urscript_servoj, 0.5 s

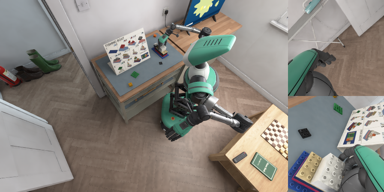R joints 110 114 -89 121 115 -67 -44, 383 -406 86, 3 -1 -100, 69 73 1, 48, tips 15 3 124, 15 90 125, 6 43 74, -10 41 61, -21 39 57. L joints 95 145 -43 131 104 -83 33, 245 500 265, 0 1 -100, -77 -64 0, 96, tips 15 12 123, 21 -106 124, 4 -106 125, -13 -107 122, -28 -104 102. Torso joints 147. Base. Camera 436 716 1054, 4 -46 -88, -99 -16 4
servoj([1.9263, 1.9978, -1.5572, 2.1168, 2.0078, -1.1643, -0.7701]) # right
rq_move(127) # right
set_thumb([0.015, 0.003, 0.124]) # right
set_index([0.015, 0.090, 0.125]) # right
set_middle([0.006, 0.043, 0.074]) # right
set_ring([-0.010, 0.041, 0.061]) # right
set_little([-0.021, 0.039, 0.057]) # right
servoj([1.6537, 2.5325, -0.7508, 2.2867, 1.8180, -1.4438, 0.5822]) # left
rq_move(0) # left
set_thumb([0.015, 0.012, 0.123]) # left
set_index([0.021, -0.106, 0.124]) # left
set_middle([0.004, -0.106, 0.125]) # left
set_ring([-0.013, -0.107, 0.122]) # left
set_little([-0.028, -0.104, 0.102]) # left
set_torso([0.147])
set_base([0.000, 0.000, 0.0000])

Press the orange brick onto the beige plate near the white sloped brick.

servoj([1.9499, 1.9661, -1.4321, 2.0908, 2.0494, -1.2801, -0.7032]) # right
rq_move(125) # right
set_ring([-0.010, 0.039, 0.065]) # right
set_little([-0.021, 0.039, 0.059]) # right
servoj([1.6531, 2.5323, -0.7502, 2.2875, 1.8179, -1.4439, 0.5832]) # left
set_base([0.000, 0.000, 0.0001])
